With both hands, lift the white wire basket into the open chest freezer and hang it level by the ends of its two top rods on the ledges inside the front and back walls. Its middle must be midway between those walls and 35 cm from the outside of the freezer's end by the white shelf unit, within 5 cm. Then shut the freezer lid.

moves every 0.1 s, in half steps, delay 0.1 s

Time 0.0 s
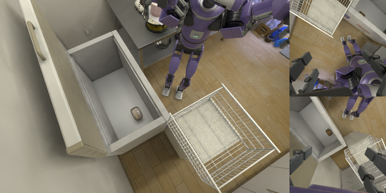C570 R518615373500600500596500471128e491595441 L614616349500600500404500529128e676595389

hold
R499506497 L499508496
R497524489503500499500e494518485 L493530483504500499500e495522477
R491556470509500497500e487542462 L489562463509500497500e486546453
R483592450514500496500e480566439 L484594446515500494500e482566435
R480610439516500497500e479572436 L480608439516500495500e482572435
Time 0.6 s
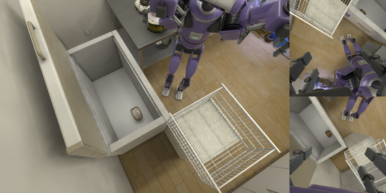C570 R517625369502600504596500471128e490599437 L612626344501600505404500529128e675600384

R484612448516500495500e480572441 L484608448516500497500e484572440
R491592465512500496500e485566451 L491590465511500497500e487566451
R495576477508500496500e487562462 L495576477509500497500e488562460
R494574479507500498500e489562465 L494574481508500496500e489562465
R493578477509500499500e488562466 L491576476507500498500e490562467
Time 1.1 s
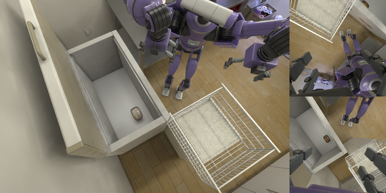C570 R513651357505599516596500471128e485618422 L609652333505598517404500529128e670619369

R491576476509500499500e489560469 L492574474509500499500e491560470
R494570479507500498500e492556474 L494568479509500499500e492556474
R497566484505500497500e491556476 L496566486507500498500e494556475
R496564488505500497500e493554477 L497562489505500497500e495554477
R496562488507500498500e494554479 L496562486505500497500e494552479
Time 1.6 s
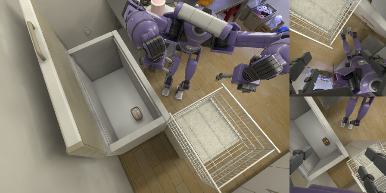C570 R512671351507597523596500471128e482635414 L607672327507597525404500529128e668635360

R496558486505500497500e496552480 L494558485504500499500e494550481
R497552489505500497500e497548482 L496550488504500499500e494548485
R498536493e500540487 L499534496e495538490
R499516497 L500516500
hold
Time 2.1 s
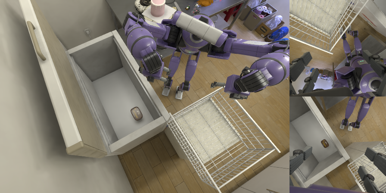C570 R511685348509596527596500471128e481648409 L606685324508596528404500529128e666648356

L500500500
hold
hold
R500502500500500500460 L520508496490492499460e526512504
R500500500500500500460 L542512495478482497460e555526512
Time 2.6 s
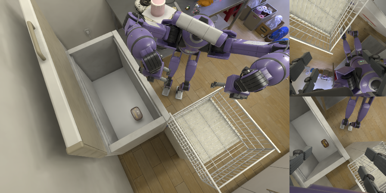C570 R511685348508596527596500471128e481648409 L607685324508596527404500528128e666649356

R504498501500500500460 L563516494468474496460e574536518
L573520491461470496500e582544525
R500502500 L578524488459468497460e584556526
R498502499500500500460 L578528488457466496460e581568523
R498500499500500500460 L578532488456464494473e572568524
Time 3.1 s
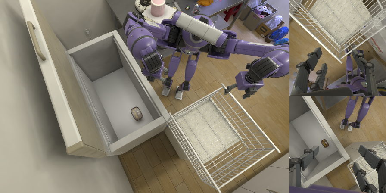C570 R511685348509596527596500471092e481649409 L625690322508600495400508500072e686660361

R500500500500500500468 L576536487456466494500e566564530
L568542487458468494500e557558532
L559546486461468496500e546550532
L544548487466472495500e535538529
L529546489470476494500
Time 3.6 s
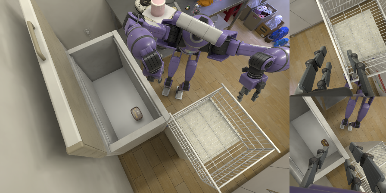C570 R511684348509596527596499471056e481648409 L644701318520590460406505465055e703677370

L516540491476480496500
L508534494482486498500
L503522497490492499500
hold
hold
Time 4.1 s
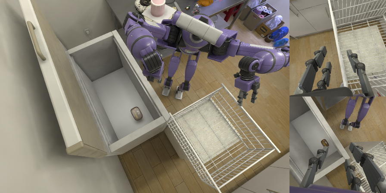C570 R511684348509596527596499471055e481648409 L647710316529581448412500452055e707681373

hold
R501502498
R503502492499504504500
R508502484496508507500e506502487
R514502471492512512500e510504478
R519502456489518515500e515506469
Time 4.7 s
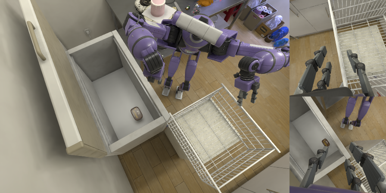C570 R511685347507596525595502468056e482648408 L647710316529581449412501452055e707681373

R525504445486524516500e520506460
R532506435482528517500e522512454
R541506423477532518500e526516448
R549506415472538514500e528522442
R558508408470542509500e531528439
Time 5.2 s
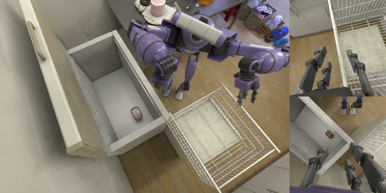C570 R519686331496599511584509446056e488651396 L647710316529581449412501452055e707681373

R566510404467546504500e532538435
R573510402463550496500e533544433
R577510401464552488500e534550436
R577512403465556480500e534558436
R576514405468558470500e534568437
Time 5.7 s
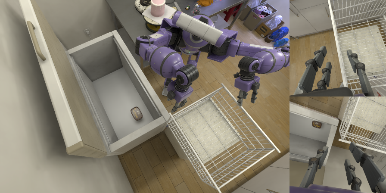C570 R537688305494598483551489415056e497661378 L647710316529581449412501452055e707681373

R571516408472560463500e534572442
R563518413476562458500e532576448
R554520419480562453500e531578451
R542526425487562451500e531582458
R529530432491562451500e526582467
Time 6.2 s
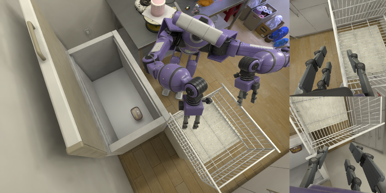C570 R556692281510591460488462408055e507681363 L647710316529581449412501452055e707681373

R519536437496560450500e523578474 Le499504496
R511538442501554454500e524570479
R504538451504548457500e522566484
R501542460504544463500e516562489
R496538467506538470500e515552494
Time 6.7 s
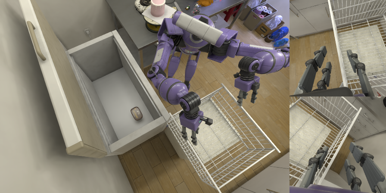C570 R560702264525583450430480432056e515700356 L647710316529581449412501452055e707681373

R496532475506530477500e512538496
R495526484504522482500e508532496 L502500501
R497514491502514488500
R499508496
hold
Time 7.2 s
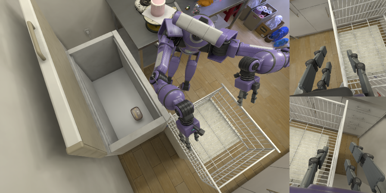C570 R559710258529580447412500452056e518710355 L647710316529581449412501452055e707682373

R500500500
hold
hold
R503514491 L503514491
R509532480 L509534480
R514546471 L516548472
